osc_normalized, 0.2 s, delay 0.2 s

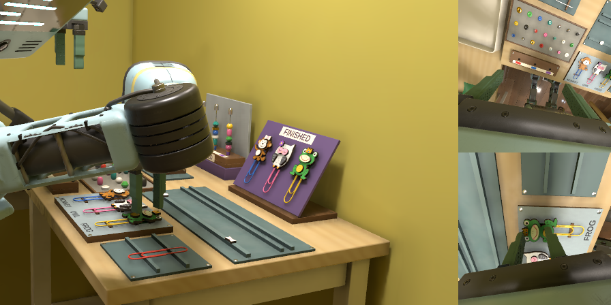R 431 -203 33, 1 0 -100, -99 -16 -1, 37. L 425 193 264, 0 0 -100, 0 -100 0, 110. Base. Camera -38 -1115 346, 57 80 -20, 82 -57 5

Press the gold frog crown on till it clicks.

[-0.010, -0.001, -0.005, 0.000, 0.001, -0.150, 0.32, 0.000, 0.000, 0.000, 0.000, 0.000, 0.000, -1.00, 0.000, 0.000, 0.000]
